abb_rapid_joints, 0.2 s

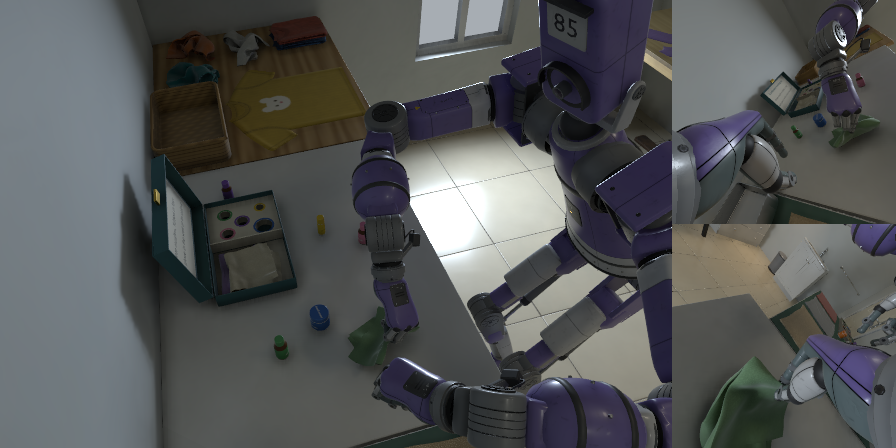R joints 111 16 -93 91 85 -49 -32, 496 117 71, 25 -1 -97, -17 98 -5, 0, tips 14 38 126, 17 53 126, 6 45 64, -10 43 57. L joints 86 68 -44 90 111 -63 -43, 555 289 189, 15 -21 -97, -55 79 -26, 13, tips 15 -27 124, 15 -67 126, 6 -44 74, -10 -40 66. Torso joints 370. Base. Camera 711 624 971, -15 -68 -72, -96 27 -5
T_ROB_R: MoveAbsJ [111.4,16.1,-92.9,90.7,85.4,-48.6,-31.6], vmax, fine, tool0;
T_ROB_R: g_MoveTo 0.0;
T_ROB_R: Set_thumb [14.2,38.3,125.6];
T_ROB_R: Set_index [16.8,52.8,126.0];
T_ROB_R: Set_middle [6.3,44.7,63.9];
T_ROB_R: Set_ring [-10.2,42.7,57.0];
T_ROB_L: MoveAbsJ [85.6,67.5,-43.6,90.5,111.0,-62.8,-43.4], vmax, fine, tool0;
T_ROB_L: g_MoveTo 13.4;
T_ROB_L: Set_thumb [14.9,-26.7,124.5];
T_ROB_L: Set_index [15.4,-66.7,125.7];
T_ROB_L: Set_middle [6.4,-43.6,74.3];
T_ROB_L: Set_ring [-9.8,-40.4,66.1];
Set_torso [369.9];
Set_base [0.0,0.0,0.0];

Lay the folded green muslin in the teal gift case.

T_ROB_R: MoveAbsJ [114.1,17.4,-92.0,92.2,87.6,-51.0,-30.3], vmax, fine, tool0;
T_ROB_R: Set_thumb [15.8,50.3,122.2];
T_ROB_R: Set_index [18.2,42.5,123.1];
T_ROB_R: Set_middle [6.4,44.6,63.2];
T_ROB_R: Set_ring [-10.1,41.9,56.7];
T_ROB_L: MoveAbsJ [85.7,67.5,-43.5,90.5,111.0,-62.9,-43.4], vmax, fine, tool0;
T_ROB_L: g_MoveTo 13.6;
T_ROB_L: Set_thumb [15.1,-26.5,123.8];
T_ROB_L: Set_index [14.9,-67.4,125.7];
T_ROB_L: Set_middle [6.3,-43.5,73.5];
T_ROB_L: Set_ring [-9.8,-39.6,65.7];
Set_base [-0.2,0.0,0.0];
